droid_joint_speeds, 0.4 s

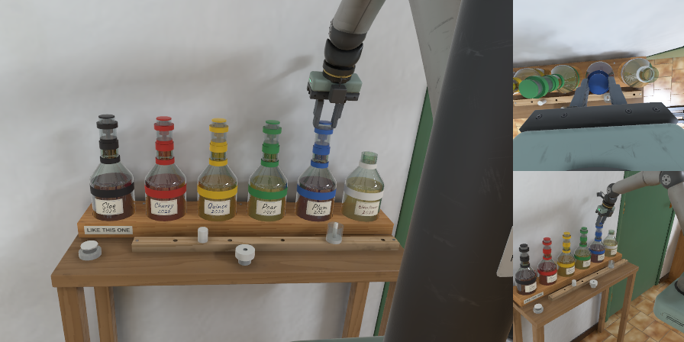R joints -11 28 -18 90 13 44 -10, 660 -21 1027, 34 -1 -94, -3 -100 0, 34. Torso joints 496. Base. Camera -205 273 1228, 92 -14 -35, -13 -99 6

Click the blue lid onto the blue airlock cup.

[0.02, 0.06, 0.03, 0.04, 0.03, -0.10, -0.02, 0.75, -0.001, 0.000, 0.000, 0.000]
